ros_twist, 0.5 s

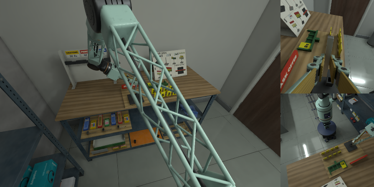R 867 47 179, 3 -80 -61, -100 -5 1, 15. Base. Camera 64 190 710, 76 -18 -63, -23 -97 0

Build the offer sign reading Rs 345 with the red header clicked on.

twist: {linear: {x: -0.049, y: 0.046, z: -0.018}, angular: {x: -0.45, y: -0.05, z: -0.02}}
gripper: {position: 0.000}
cmd_vel: {linear: {x: 0.000, y: 0.000}, angular: {z: 0.000}}
